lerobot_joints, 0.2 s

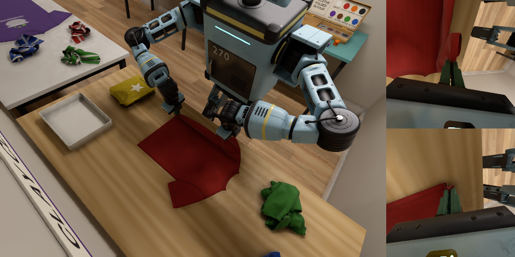R joints 80 31 -95 109 -99 85 -12, 306 -108 51, -32 -1 -95, -95 -1 32, 4. L joints 107 47 -115 126 95 -73 -15, 283 193 127, -32 -2 -95, -95 0 32, 4. Torso joints 482. Base. Camera 835 406 844, -50 -38 -78, -69 72 10
{"right_j1.pos": 79.8, "right_j2.pos": 31.3, "right_j3.pos": -94.6, "right_j4.pos": 109.5, "right_j5.pos": -98.8, "right_j6.pos": 85.0, "right_j7.pos": -11.6, "right_grip.pos": 3, "left_j1.pos": 106.6, "left_j2.pos": 47.1, "left_j3.pos": -114.6, "left_j4.pos": 126.2, "left_j5.pos": 95.4, "left_j6.pos": -73.1, "left_j7.pos": -14.6, "left_grip.pos": 4, "t1.pos": 481.9, "forward.pos": 0.0, "left.pos": 0.0, "turn_left.pos": 0.0}

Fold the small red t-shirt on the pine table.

{"right_j1.pos": 80.9, "right_j2.pos": 30.3, "right_j3.pos": -94.8, "right_j4.pos": 105.7, "right_j5.pos": -95.1, "right_j6.pos": 85.1, "right_j7.pos": -14.7, "right_grip.pos": 0, "left_j1.pos": 106.1, "left_j2.pos": 45.1, "left_j3.pos": -113.1, "left_j4.pos": 118.7, "left_j5.pos": 100.4, "left_j6.pos": -75.3, "left_j7.pos": -20.8, "left_grip.pos": 5, "t1.pos": 481.8, "forward.pos": 0.0, "left.pos": 0.2, "turn_left.pos": 0.0}
